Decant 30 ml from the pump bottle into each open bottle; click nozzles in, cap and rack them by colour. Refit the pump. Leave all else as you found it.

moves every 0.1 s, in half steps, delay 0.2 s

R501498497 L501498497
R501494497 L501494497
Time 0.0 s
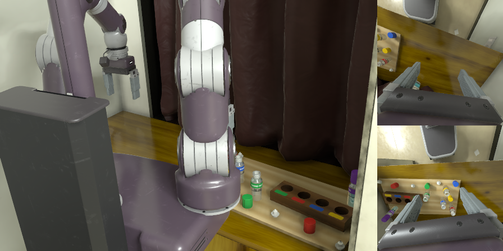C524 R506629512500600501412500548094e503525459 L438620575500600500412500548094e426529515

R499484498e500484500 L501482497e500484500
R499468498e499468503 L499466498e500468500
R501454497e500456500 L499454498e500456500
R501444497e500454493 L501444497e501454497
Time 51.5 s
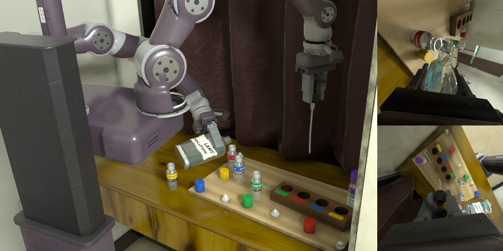C524 R577609519500600500411500455029e526508502 L512665553527556422518417447056e456583572

hold
hold
hold
hold
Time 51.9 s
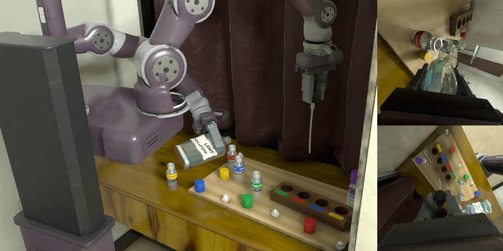C524 R577609519500600500411500455029e526508502 L512665553527556422518417447056e456583572

hold
hold
hold
hold
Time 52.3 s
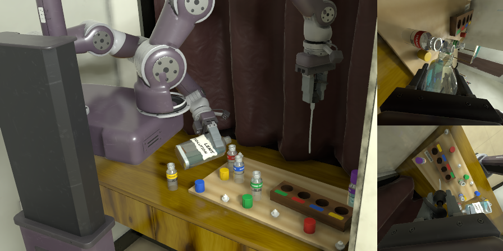C524 R577609519500600500411500455029e526508502 L512665553527556422518417447056e456583572

hold
hold
hold
hold
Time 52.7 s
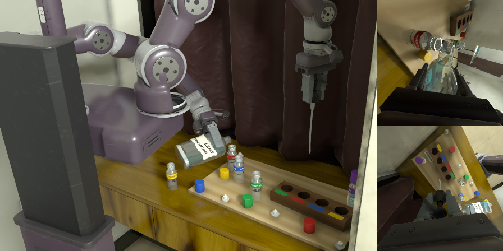C524 R577609519500600500411500455029e526508502 L512665553527556422518417447056e456583572

hold
hold
hold
hold
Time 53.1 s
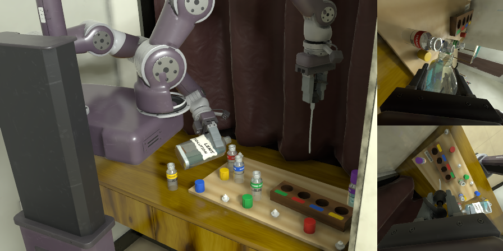C524 R577609519500600500411500455029e526508502 L512665553527556422518417447056e456583572

hold
hold
hold
hold
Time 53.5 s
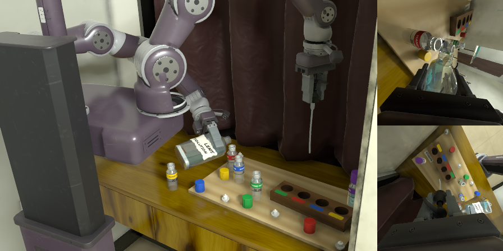C524 R577609519500600500411500455029e526508502 L512665553527556422518417447056e456583572

hold
hold
hold
hold
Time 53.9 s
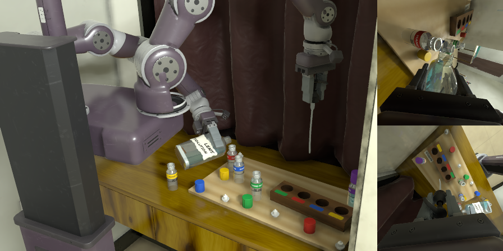C524 R577609519500600500411500455029e526508502 L512665553527556422518417447056e456583572

hold
hold
hold
hold
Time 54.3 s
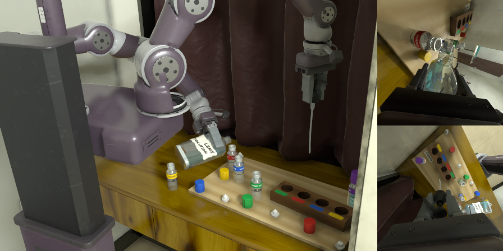C524 R577609519500600500411500455029e526508502 L512665553527556422518417447056e456583572

hold
hold
hold
hold
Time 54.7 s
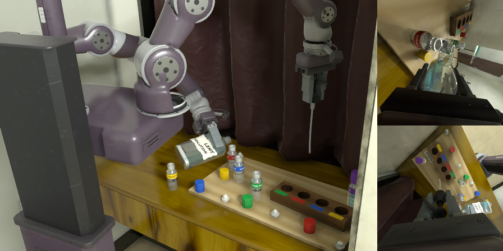C524 R577609519500600500411500455029e526508502 L512665553527556422518417447056e456583572

hold
hold
hold
hold
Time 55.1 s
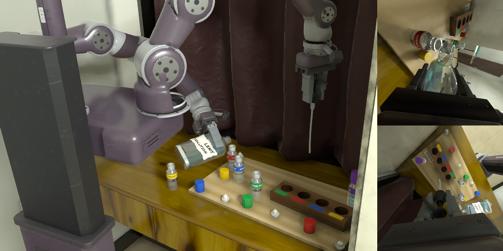C524 R577609519500600500411500455029e526508502 L512665553527556422518417447056e456583572

hold
hold
hold
hold
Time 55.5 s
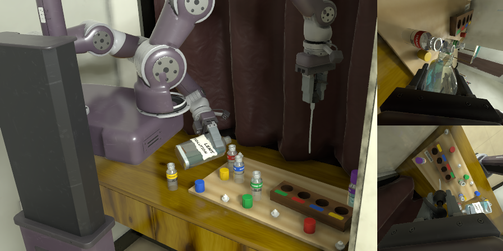C524 R577609519500600500411500455029e526508502 L512665553527556422518417447056e456583572

hold
hold
hold
hold
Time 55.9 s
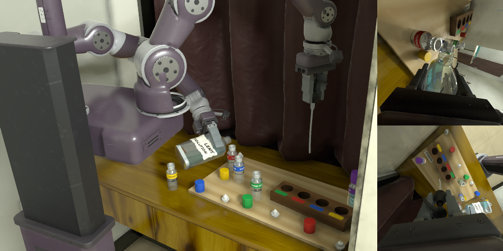C524 R577609519500600500411500455029e526508502 L512665553527556422518417447056e456583572

hold
hold
hold
hold
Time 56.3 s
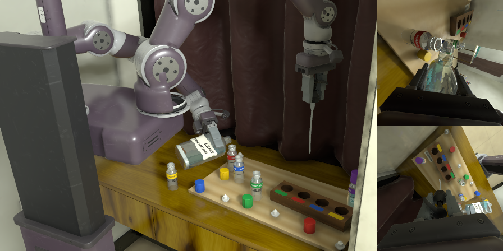C524 R577609519500600500411500455029e526508502 L512665553527556422518417447056e456583572

hold
hold
hold
hold
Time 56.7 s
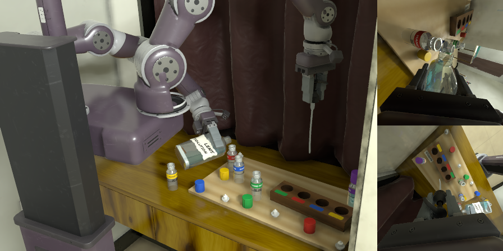C524 R577609519500600500411500455029e526508502 L512665553527556422518417447056e456583572

hold
hold
hold
hold
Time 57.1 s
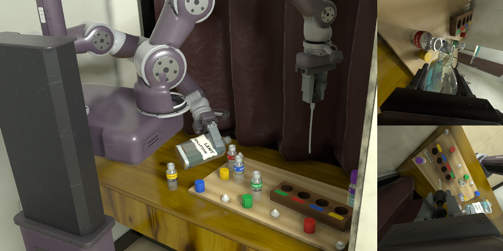C524 R577609519500600500411500455029e526508502 L512665553527556422518417447056e456583572

L497498495498498501500
L497500490499498503500
L497502488499498503500
L498504489499498505500
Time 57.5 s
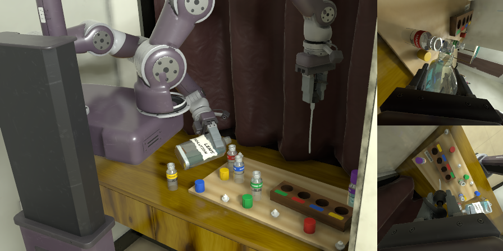C524 R577609519500600500411500455029e526508502 L512666552528556422519417448056e456583572

L499504491497496507500
L500502493497494507500
L500498496498494508500
L500496496496494509500
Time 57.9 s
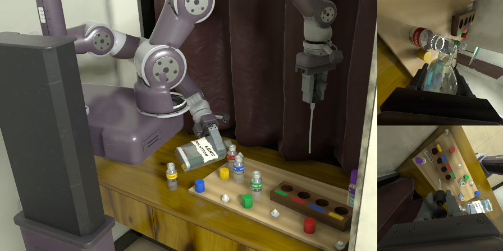C524 R577609519500600500411500455029e526508502 L512667550527556422523417449056e457584571

L500494496496494509500
L498494497497494507500
L499494498497496507500
L499494498497496507500
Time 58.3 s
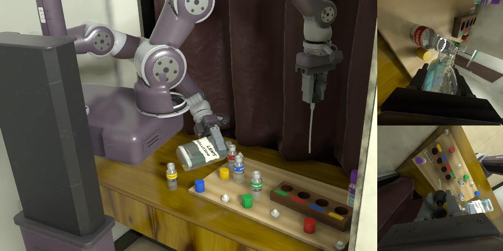C524 R577609519500600500411500455029e526508502 L513667549527556422531418452056e457584571

hold
L498496497499498503500
hold
L497496499
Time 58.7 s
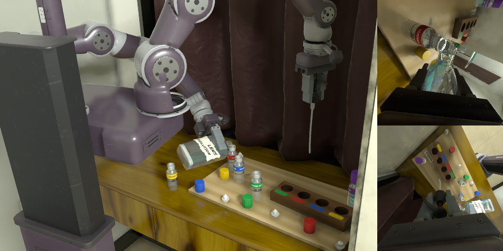C524 R577609519500600500411500455029e526508502 L513666549527556422535418454056e457583571

hold
hold
hold
hold
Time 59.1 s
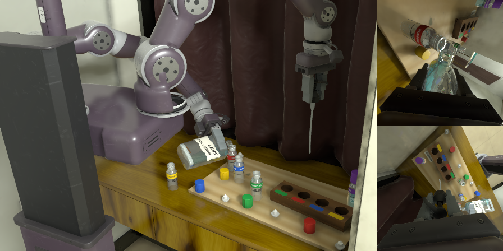C524 R577609519500600500411500455029e526508502 L513666549527556422536419454056e457583571

hold
hold
hold
L497496499498498501500
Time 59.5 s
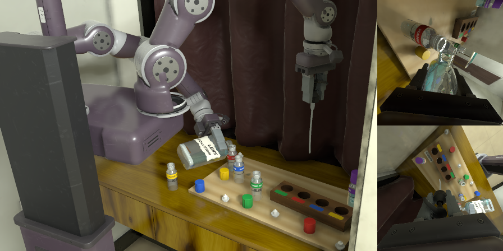C524 R577609519500600500411500455029e526508502 L513666549527556422535419454056e457583571

hold
hold
hold
hold
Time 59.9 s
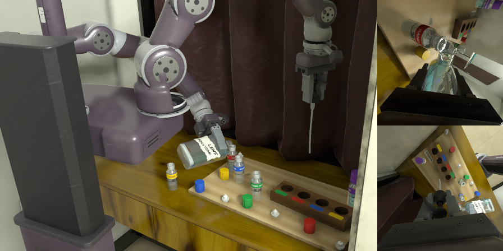C524 R577609519500600500411500455029e526508502 L513666549528556422536418455056e457583571

L498496497
hold
hold
hold
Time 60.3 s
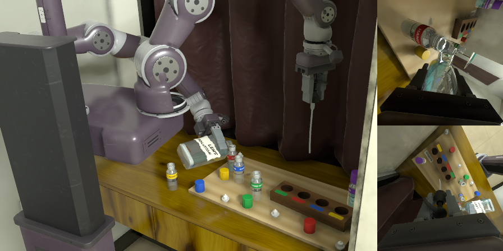C524 R577609519500600500411500455029e526508502 L513666549528556422536418455056e457583571

L497498499501500502500
hold
L497496499
hold
